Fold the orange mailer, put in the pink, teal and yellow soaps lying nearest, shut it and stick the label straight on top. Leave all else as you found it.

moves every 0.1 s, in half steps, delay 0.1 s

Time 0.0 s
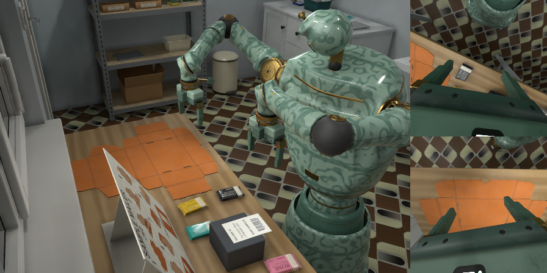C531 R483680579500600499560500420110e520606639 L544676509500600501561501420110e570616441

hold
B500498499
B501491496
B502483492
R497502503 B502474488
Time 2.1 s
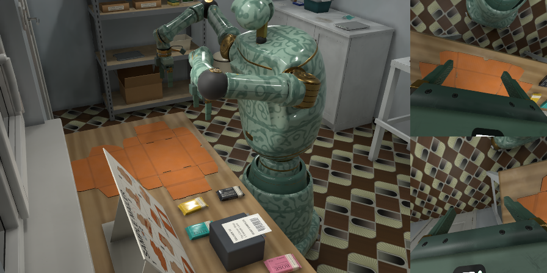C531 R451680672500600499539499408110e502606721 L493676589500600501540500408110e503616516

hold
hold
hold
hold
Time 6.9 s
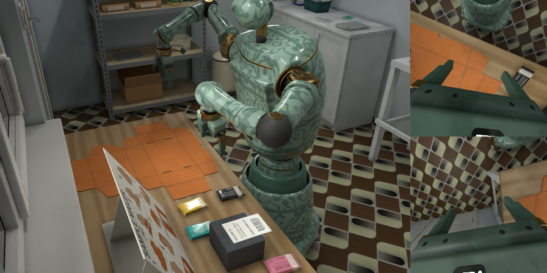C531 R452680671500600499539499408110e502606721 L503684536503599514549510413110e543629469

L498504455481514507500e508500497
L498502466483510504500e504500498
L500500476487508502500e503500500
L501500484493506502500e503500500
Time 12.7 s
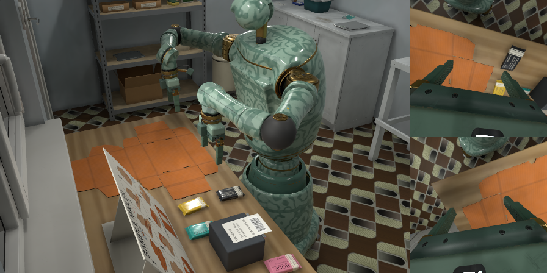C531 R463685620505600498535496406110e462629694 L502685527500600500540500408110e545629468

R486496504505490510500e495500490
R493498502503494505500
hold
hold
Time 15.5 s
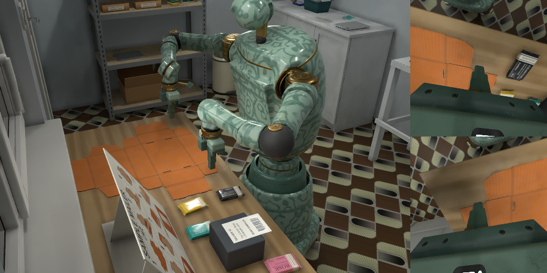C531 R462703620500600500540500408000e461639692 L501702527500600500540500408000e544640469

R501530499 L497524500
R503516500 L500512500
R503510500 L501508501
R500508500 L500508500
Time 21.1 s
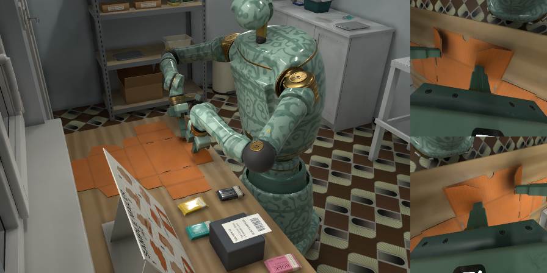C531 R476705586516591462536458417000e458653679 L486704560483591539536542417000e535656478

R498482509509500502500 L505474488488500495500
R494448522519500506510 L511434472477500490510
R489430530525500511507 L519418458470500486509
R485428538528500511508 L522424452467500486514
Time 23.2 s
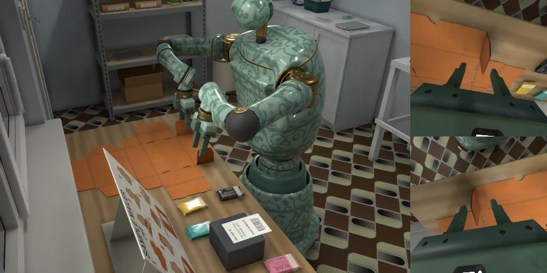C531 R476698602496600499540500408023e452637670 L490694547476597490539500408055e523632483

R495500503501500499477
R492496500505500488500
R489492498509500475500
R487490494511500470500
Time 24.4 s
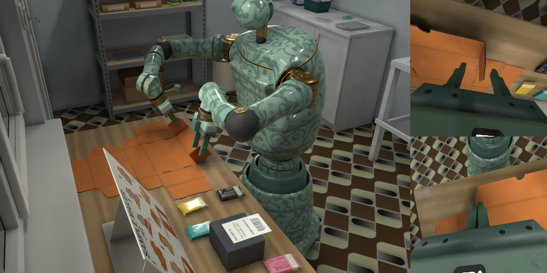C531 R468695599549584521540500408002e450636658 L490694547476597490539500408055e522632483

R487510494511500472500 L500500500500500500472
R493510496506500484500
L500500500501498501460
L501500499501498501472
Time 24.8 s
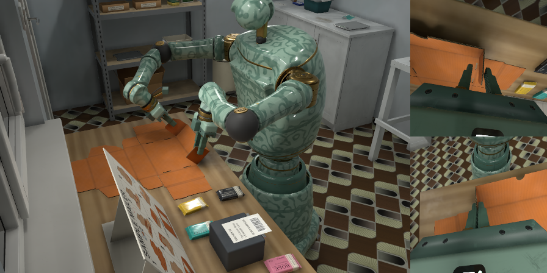C531 R466695598560575526539500408002e450637652 L490694547476597490540500408013e523632483

R500510500499500501534 L501500499
R500508500
R500504500499500501534 L500500500501500496500
R499486499497500506500 L493504496506500484500e505514497
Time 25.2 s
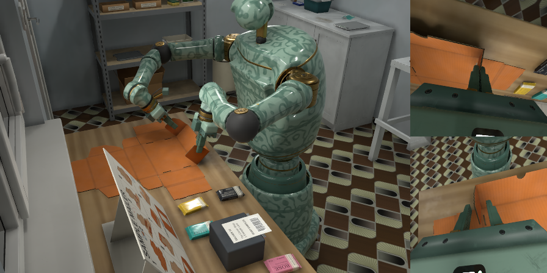C531 R466696598560576526539500408037e450637652 L490694546477597490540500409002e523632482

R494476497495500512500 L487506494511500472500
R490470493491500519500 L484508491515500468500
R484466491490500526500 L484510491514500467500
R483466492489500530500 L484510491514500467500
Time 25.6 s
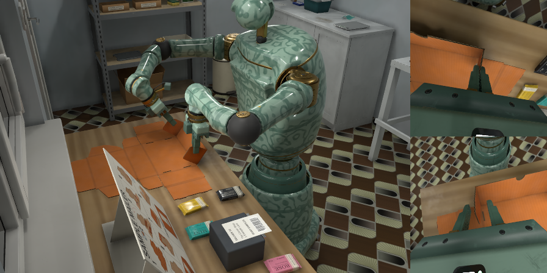C531 R463690597549585521539500408037e450632656 L486694545500600500540500408002e523635482

R481470494486500530506 L484512491514500467500
R480482498486500528500 L484514491514500470500
R478492507487500526511 L485516492514500470500
R466500526486502525500 L485518492512500468500
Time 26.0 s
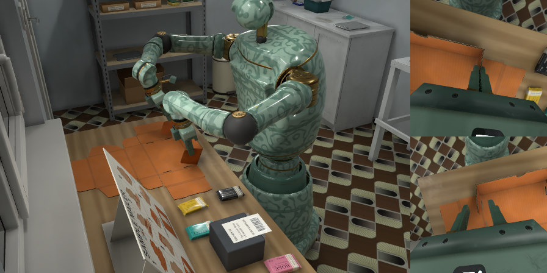C531 R459686597529595512540500408054e451628662 L483695544525596512540501409002e520636485

R453504546487502523515 L485518492512500468500
R442508561487500523500e518506581 L485520492514500470500
R440508564488500522500 L488520492513500474500
R461506543492502515500 L493516496505500486500
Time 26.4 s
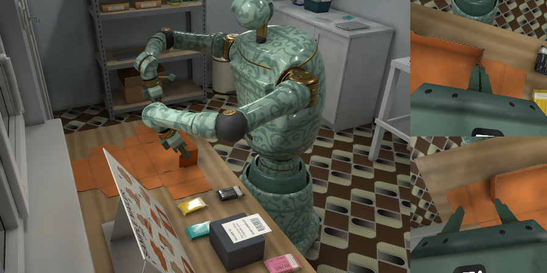C531 R447687608513599502540497408069e454629678 L480697542549584522541501409002e514638492

hold
L500510497499500504500
hold
hold
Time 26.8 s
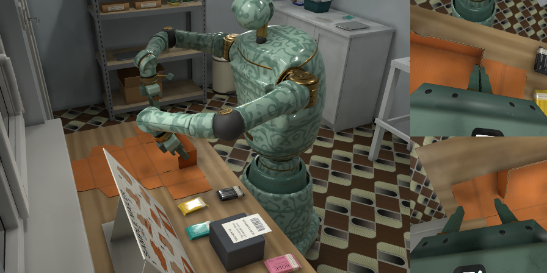C531 R446688610510599501539497408069e455629681 L480697542551583523541501409002e513638493

R500498500 L500506500499500504534
R499500501500500500503 L499502499497500506539
R492512509499500501500 L491486492495500512500
R483524519496500504505 L479468484491500519504
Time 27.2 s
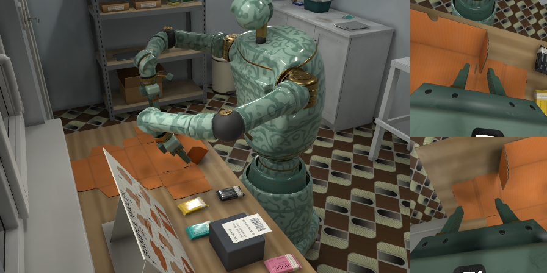C531 R445688610510599501539497408072e455629681 L479698542549584522541500409041e514638493

R473540530495500509500 L469464480487500529500
R468552536493500510500 L466468472486500533513
R473554530495500509500 L482484457488500532500
R481552521496500507500 L504502439490500529514
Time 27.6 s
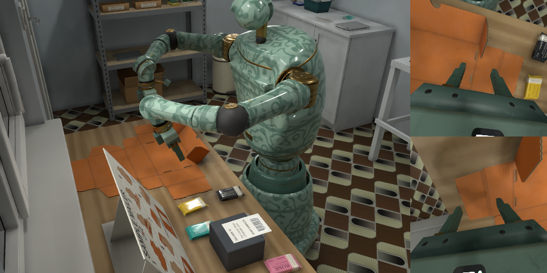C531 R439699617504600496540495408077e459634688 L473691535528595513541501409057e518631487

R492548509 L528516421493500529500
R499540504499500501503 L543522410493500529509e598518424
R501528501 L549538415492498530500e603526434
R500516500 L546552428492498527500e598528448
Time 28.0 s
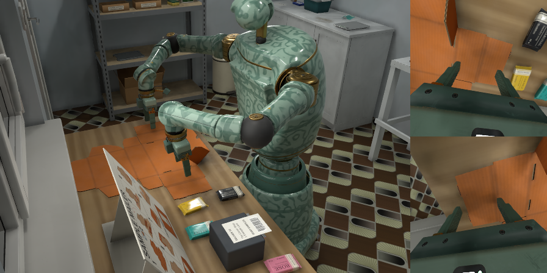C531 R438708619503600495540494409080e459638689 L480696517505600508541505409080e538634472

R500508500 L527560457495500517500
R501504501 L511558485497500506500
R501504501 L503540500
R500504500 L501518501
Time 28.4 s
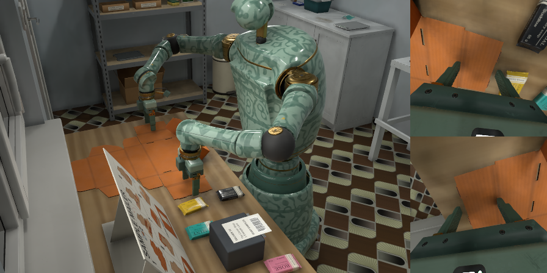C531 R438709619503600495540494409080e459639689 L484707511498600505541506409080e545639469

R501504499 L500506500
R501506499 L500506500
hold
L500506500
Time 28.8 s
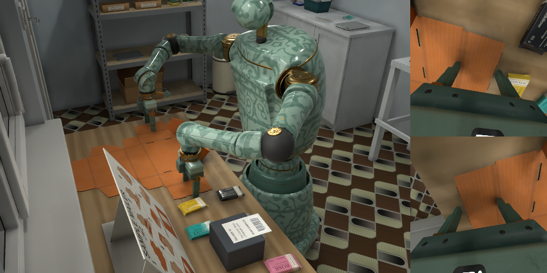C531 R438709619502600496540495409081e459639688 L484709511498600505541505409080e545640469

hold
hold
R507502495 L499504504
R512500492 L496502507
R512500489 L495500512
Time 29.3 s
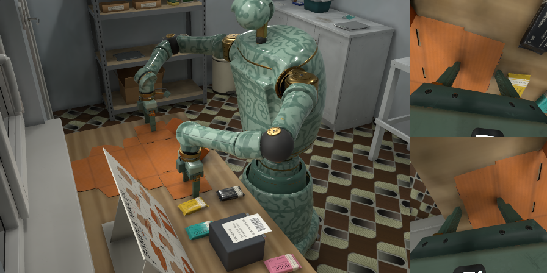C531 R438709618502600496540495409081e459639688 L484709511498600504541504409081e544640469

R509500490 L495500512
L498500509
hold
hold
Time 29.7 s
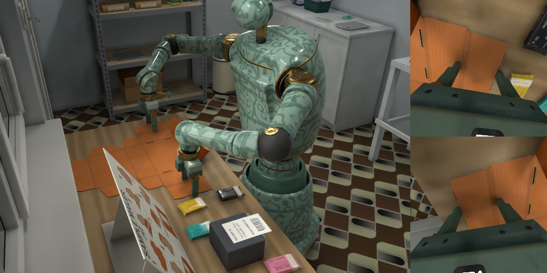C531 R440709617502600496540495409081e459639688 L483709513498600504541505409080e543640470

R501500496 L499502504
R503500494 L497502506
hold
hold
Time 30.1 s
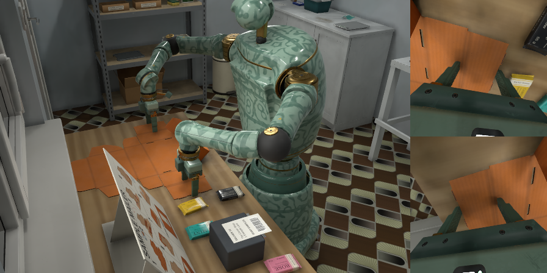C531 R440709617502600496540495409082e459639687 L483709513498600504541504409081e543640470

R504496493 L497496506
R504490493 L498492509
R505480491 L496480510
R507470490 L496470513
R510460482 L494460519
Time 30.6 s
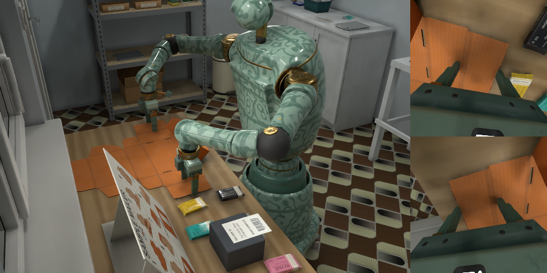C531 R440707616502600496540496408082e458637687 L482706513498600504541504409082e543638470

R513452474 L489452528
R519450461 L482448541
R525454445 L476452554
R534472429 L468472571
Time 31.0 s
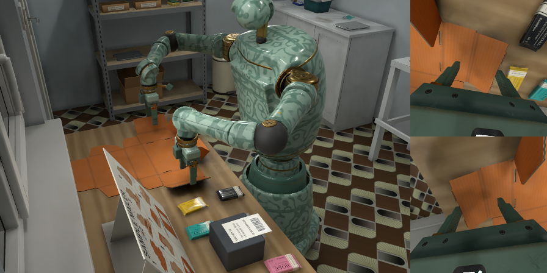C531 R442696611501600497540497408082e456633682 L480695518498600503541504409081e537633472

R533492427 L470490570
R512504478 L493500520
R486512536 L518510462
R475526561 L529526440
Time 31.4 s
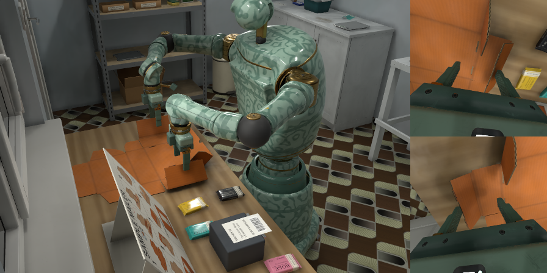C531 R445695604502600496540496408080e455633679 L477694526498600505541505409080e534634474

R473536557 L527536443
R467524546 L513524447
R459500530500500500492 L496500448500500500492
R445478504501500501500 L467478456499500499500
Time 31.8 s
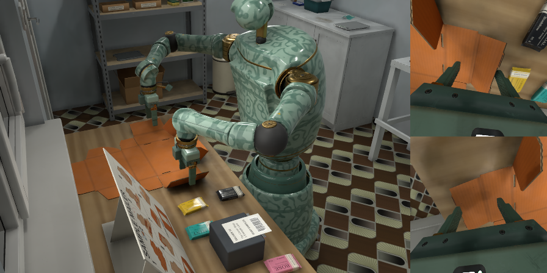C531 R440700614503600495540494409080e458635686 L481699515498600505541506409080e541636470

R434468475503500503464 L436468467496500499464
R435478447506500503500 L417478485494500497500
R444498434507500504460 L414498500491500498460
R467526446504500504460 L438526512493500499460
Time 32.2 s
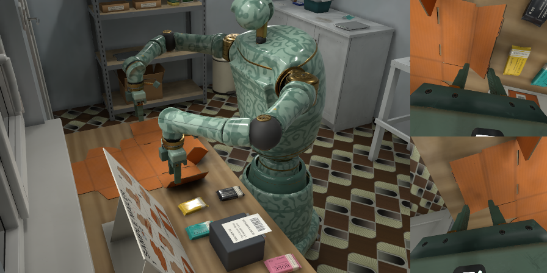C531 R427695610502600497540497409042e454632678 L469695508499600504540504409042e534632474

R490550467503500503488 L468548514497500500488
R499560483 L491570510
R498562490 L496588507
R497544497 L497568506
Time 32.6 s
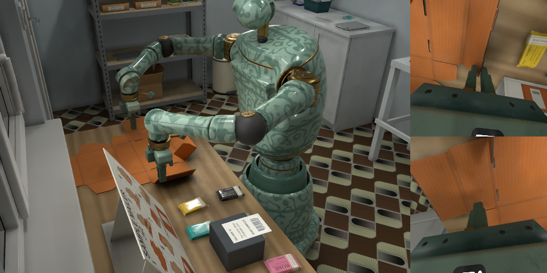C531 R423704601501600500541500409000e451636666 L460700510499600502541502409012e526635480

R501516501 L502524504
R504504501 L503506503
L501508501
R500500500 L500500500
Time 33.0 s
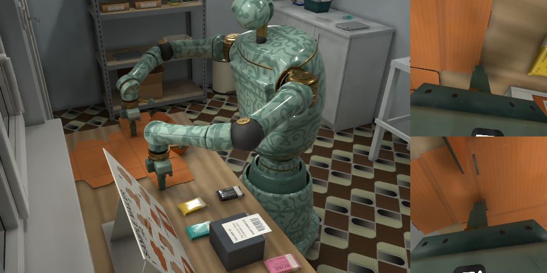C531 R422709601500600500541500409000e451639666 L459708510500600501540501409000e525639481

hold
hold
L500500500
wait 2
R500502500 L501502499
R499504499 L503504500
R499506499499502501500 L503508500
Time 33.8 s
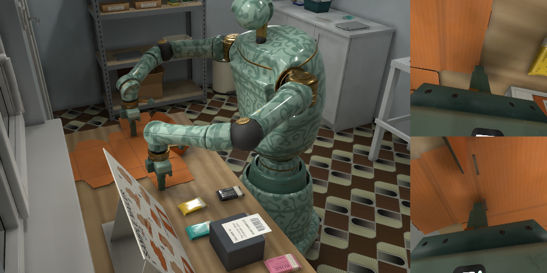C531 R422709601500600500541500409000e451639666 L459708510500600501541501409000e525639481

R500510500 L503512500
R500512500 L503512500499502499500
hold
hold
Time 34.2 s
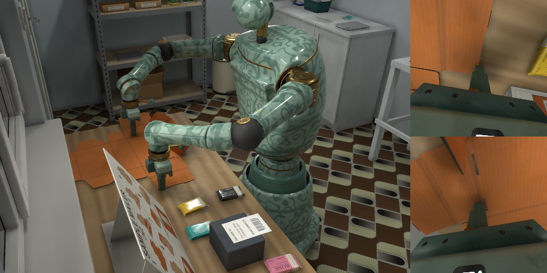C531 R422709601500600499540500408000e452639666 L459708510499600500540501408000e525639481

R500500500 L503502500500500500510
R500490503 L504494501500500500538
R510486519500498500500 L509488516503498500500
R520488537500496500500 L519484536504498501540
